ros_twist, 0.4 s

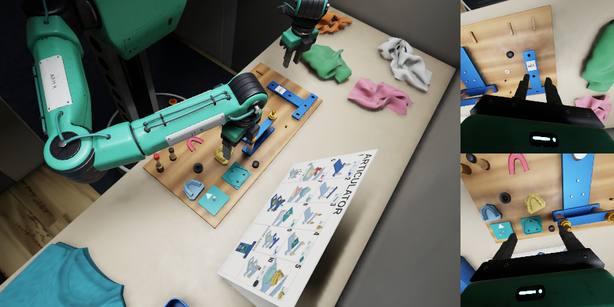R 600 -124 942, 0 0 -100, 0 100 0, 90. L 534 254 951, 0 1 -100, 35 94 1, 33. Base. Camera 805 -487 1612, -26 42 -87, 77 63 7

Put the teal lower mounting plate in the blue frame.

right_twist: {linear: {x: 0.060, y: -0.053, z: -0.140}, angular: {x: 0.01, y: 0.00, z: 0.00}}
right_gripper: {position: 0.090}
left_twist: {linear: {x: 0.000, y: 0.000, z: 0.000}, angular: {x: 0.00, y: 0.00, z: 0.00}}
left_gripper: {position: 0.033}
cmd_vel: {linear: {x: 0.000, y: 0.000}, angular: {z: 0.000}}
